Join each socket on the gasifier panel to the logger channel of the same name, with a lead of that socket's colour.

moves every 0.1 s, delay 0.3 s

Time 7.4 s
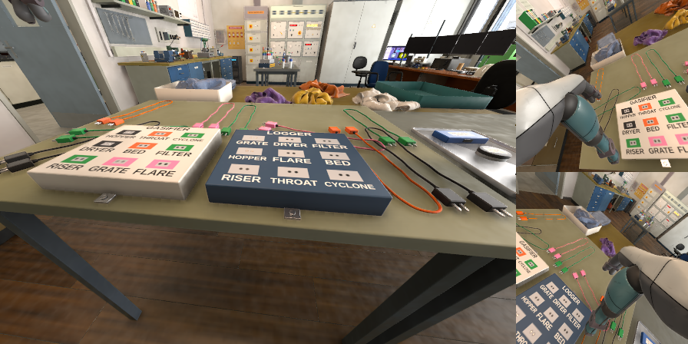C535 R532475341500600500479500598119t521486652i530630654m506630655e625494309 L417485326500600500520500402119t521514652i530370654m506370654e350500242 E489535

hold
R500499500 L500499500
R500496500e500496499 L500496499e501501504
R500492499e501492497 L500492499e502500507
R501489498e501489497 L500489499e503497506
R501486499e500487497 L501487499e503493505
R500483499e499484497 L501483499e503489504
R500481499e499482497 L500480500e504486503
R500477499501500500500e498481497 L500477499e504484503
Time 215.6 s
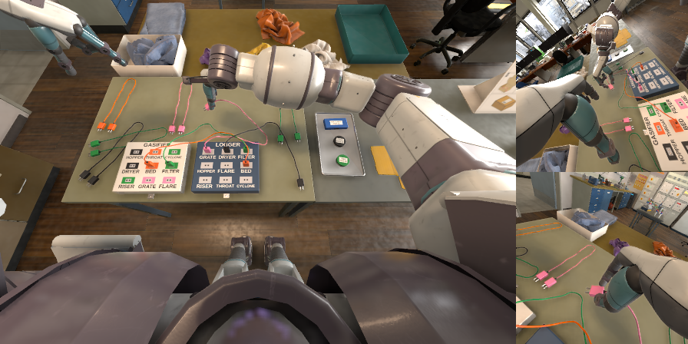C568 R452633378480598493470501595008t522538653i524578655m509555579e585586336 L385588368500600500404500473085t522514652i522371653m508446593e332537257 E500569

R468497468506486489500t501511497i501489497e460487511
R467497467507486490500t501506499i501494499e459487509
R468498466507486490500e458487507
R468497466507486491500e457486505
R468498465507486491500
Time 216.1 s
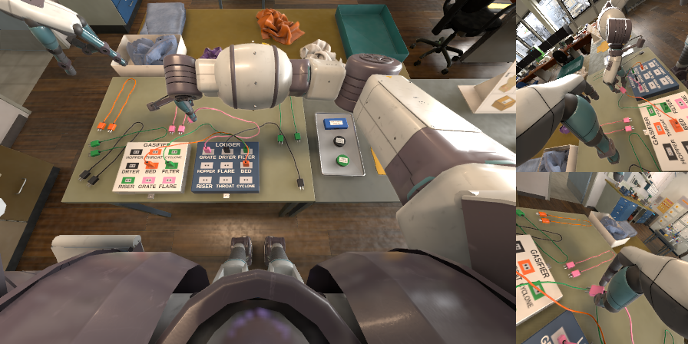C568 R436631362502600500446501584008t522538653i523578655m509555579e565579343 L385587368500600500404500473085t522514652i522371653m508446593e332537257 E500569

R469499464508486491500t501507498e457502496
R469499464509486492500e459523487
R469499464510486493500e461537480
R470499463510486493500t501507498i501492498e462532479
R471499462510486494500t501509498i501491497e463529477
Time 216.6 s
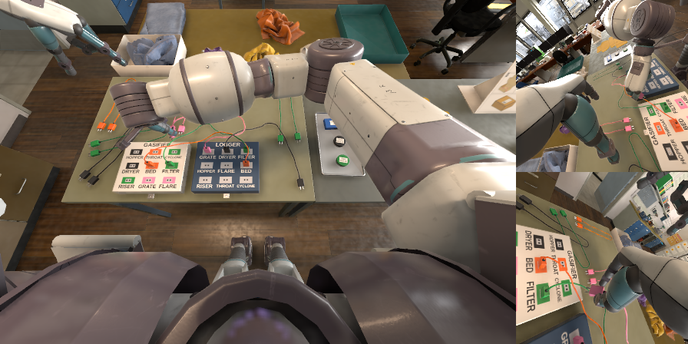C568 R419630343518597517426502567009t522538653i524579655m509555579e541574345 L385587368500600500404500473085t522514652i522371653m508446593e332537257 E500569

R471499462511486494500t501507499i501492498e465533472
R472501461511486495500t501507498e467537468
R472501461512486495500t501507498i501494498e470536466
R475508463512486496500e476537463
R479517466512486497500t501509498i501492498e485538463
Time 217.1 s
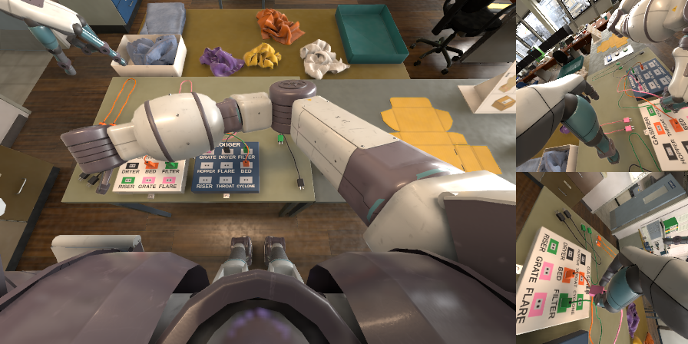C568 R403629324522589540411501546009t523537653i523578655m509555579e521592332 L385587368500600500404500473085t522514652i522371653m508446593e332537257 E500569

R487528476512486497500t501510498i501490498e501537468
R495537485512485498500t501511497i501489497e514535474
R501537492512485499500t501513497i502487497e523533479
R503532494511486500500t501514496i502486496e525530481
R503523495510489500500t501515496i502485496e523524483
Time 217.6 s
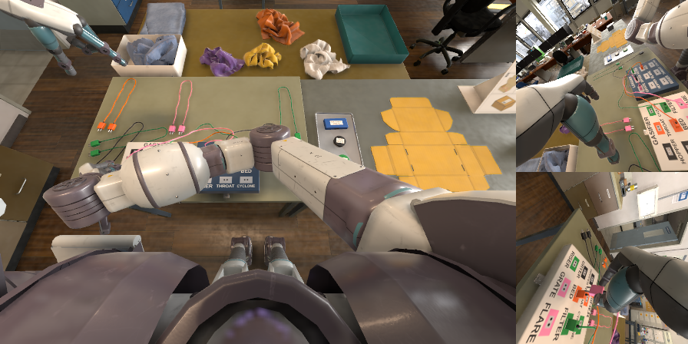C568 R391634308516577561403501524009t523538653i523579655m509555579e511612313 L385587368500600500404500473085t522514652i522371653m508446593e332537257 E500569

R502513496507492500500t501512497i502487496e518518485
R500506498504495500500t501511497i502489497e512513487
R500504500t501506498i501494498e507510490
Re503505495
hold
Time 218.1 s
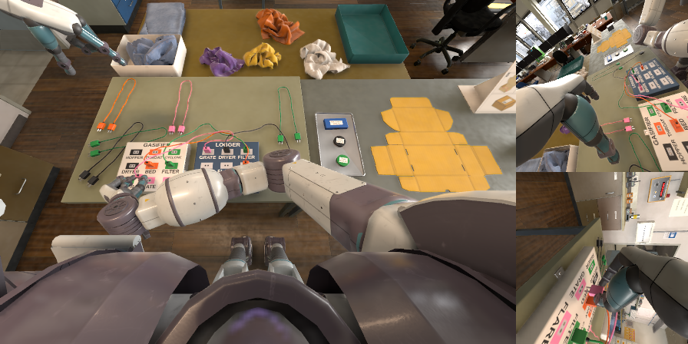C568 R391649304500562579400501500008t523538653i523578655m509555579e522626302 L385587368500600500404500473085t522514652i522371653m508446593e332537257 E500569

R500499500t500507499
hold
hold
hold
hold
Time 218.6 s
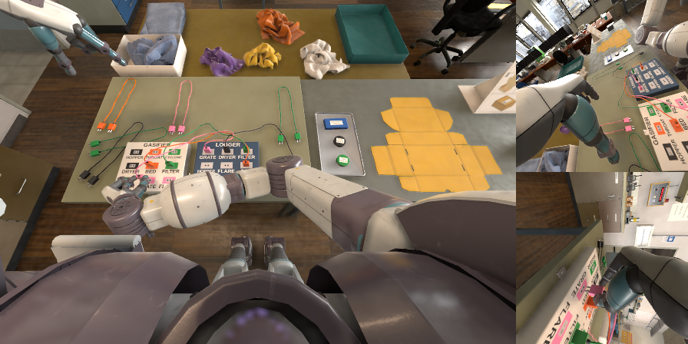C568 R391650304499561579400501498009t523537653i523578655m509555579e524629300 L385587368500600500404500473085t522514652i522371653m508446593e332537257 E500569

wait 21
Rt500508498i501493498
R501502500500502499500e500506492
R502504500501503499500e500510485
R501505499e501511485
R501504500e502509487
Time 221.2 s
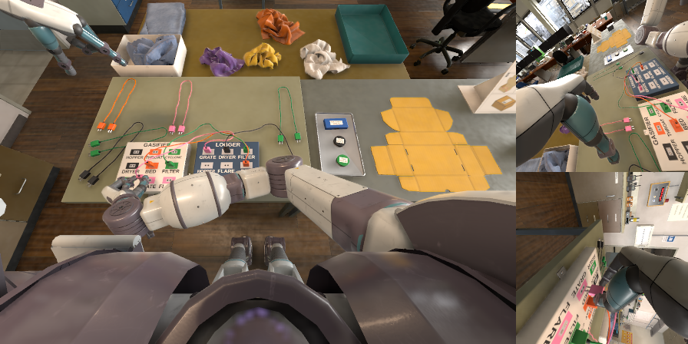C568 R391650304499561579400501498009t523537654i524578654m509555579e524629300 L385587368500600500404500473085t522514652i522371653m508446593e332537257 E500569

R500504500e503509487
R500503501500500500500e502507489
Re501504494
hold
hold
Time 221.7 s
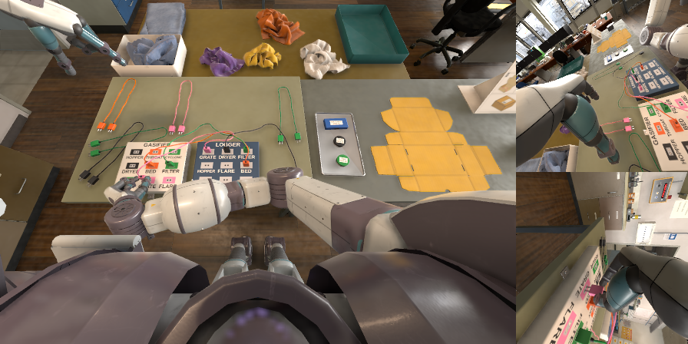C568 R391653304502560580400502501009t523537653i523578654m509555579e524634292 L385587368500600500404500473085t522514652i522371653m508446593e332537257 E500569

hold
hold
hold
hold
hold
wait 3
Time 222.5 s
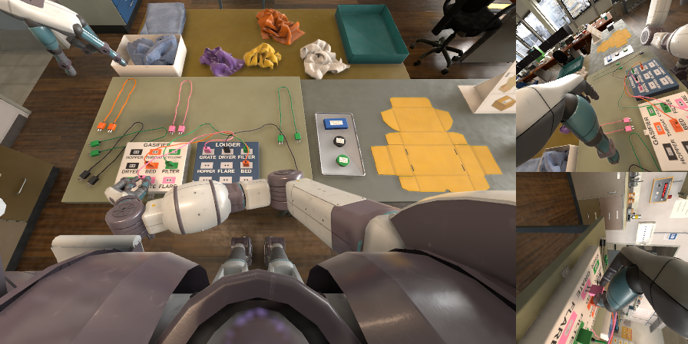C568 R392653304502560580400502501009t523538653i523578654m509555579e525635291 L385587368500600500404500473085t522514652i522371653m508446593e332537257 E500569

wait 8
R500501500e501504494
R500502500e501507489
R500502499
hold
hold
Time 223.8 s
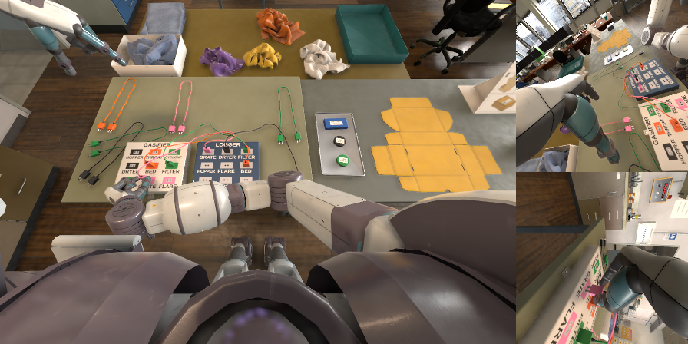C568 R392653304502560580400502501009t523538653i523578654m509555579e525636290 L385587368500600500404500473085t522514652i522371653m508446593e332537257 E500569

hold
R500501500e501503494
R500502500e502507488
Rt500509498i501491498e502508486
R500502501500501501500t501510497i502490497e502507487
R501504502t501512497i502488497e503505491
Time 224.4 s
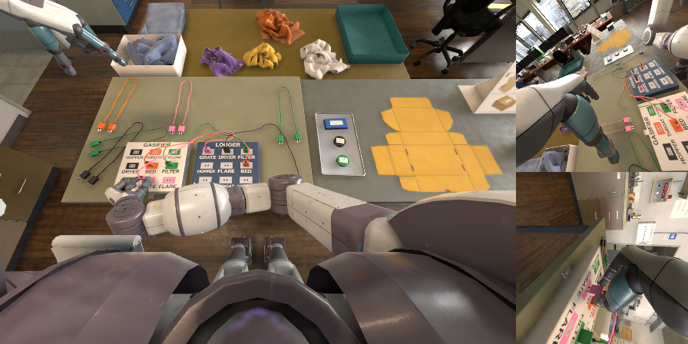C568 R392654304502560580400502501009t523538653i523579654m509555579e525638287 L385587368500600500404500473085t522514652i522371653m508446593e332537257 E500569

R501506501500501501500t501514496i502486496e503503495
R500506501500501502500t501515496i502484496
R500506501500501502500t502517495i503483495
R501507501500501501500
R501507502500501501500t504516495
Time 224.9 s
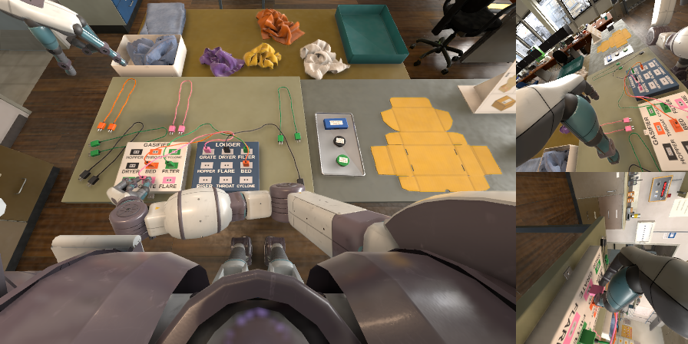C568 R392655304502560580400500502008t522538653i523578654m509555579e526641281 L385587368500600500404500473085t522514652i522371653m508446593e332537257 E500569

R501506502
hold
hold
hold
hold
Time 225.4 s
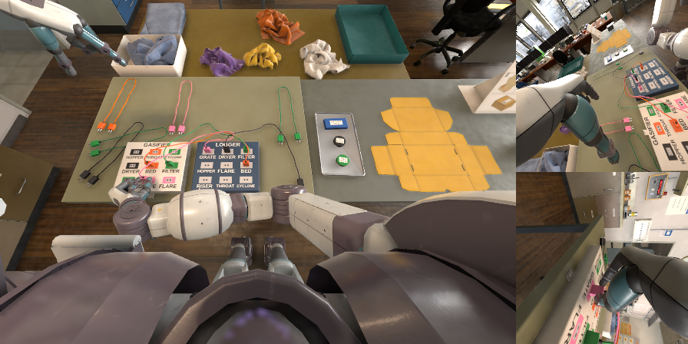C568 R392657304501560580400497504007t522539653i524578655m509555579e527642280 L385587368500600500404500473085t522514652i522371653m508446593e332537257 E500569

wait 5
R500503501t504514496i502484495
R500502501500500500500t502507498i501493498
R500500500t499500500i501500500
R500498500t500499500i500501500
R500490500500499500500
R500479501i500501500
R500465502t500499500i500502500e492494509
R500456506t500494500i499505500m500499504e488491512
R500457520m500499508e489488517
